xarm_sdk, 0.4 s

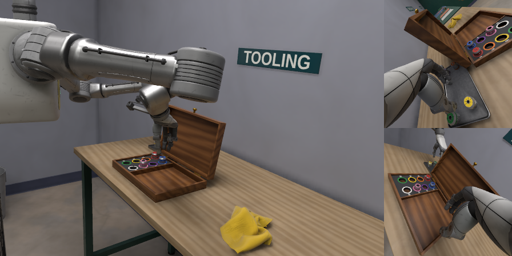R 457 -127 174, 0 0 -100, 78 62 0, 46, tips 13 19 134, 25 82 136, 6 82 135, -10 44 71. L 658 305 102, 11 1 -99, -30 95 -2, 58, tips 13 -14 134, 26 -87 136, 7 -88 136, -11 -44 71. Base. Camera 21 -1076 534, 49 84 -26, 87 -49 7
right.set_servo_cartesian([457.2, -127.4, 173.6, 179.9, -0.1, 128.6])
right.set_gripper_position(378)
right.move_thumb(13.5, 19.5, 134.0)
right.move_index(25.4, 81.9, 135.7)
right.move_middle(6.5, 81.6, 135.5)
right.move_ring(-10.3, 44.0, 71.2)
left.set_servo_cartesian([658.0, 305.2, 102.1, -178.9, 6.1, -162.6])
left.set_gripper_position(475)
left.move_thumb(12.6, -13.6, 133.5)
left.move_index(25.8, -87.3, 135.5)
left.move_middle(6.6, -88.1, 135.5)
left.move_ring(-10.9, -43.7, 71.3)
base.move(0.0, 0.0, 0.0)

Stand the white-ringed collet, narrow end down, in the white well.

right.set_servo_cartesian([457.0, -128.2, 173.5, 179.8, -0.2, 128.6])
right.set_gripper_position(381)
right.move_thumb(13.8, 19.5, 134.0)
right.move_index(25.4, 82.1, 135.7)
right.move_middle(6.4, 81.4, 135.5)
right.move_ring(-10.3, 44.0, 71.3)
left.set_servo_cartesian([714.4, 238.8, 81.8, -180.0, 1.4, -169.8])
left.move_thumb(12.6, -14.3, 133.6)
left.move_index(25.7, -88.1, 134.8)
left.move_middle(6.6, -88.2, 135.5)
left.move_ring(-10.8, -43.7, 71.4)
base.move(0.0, -0.1, 0.0)
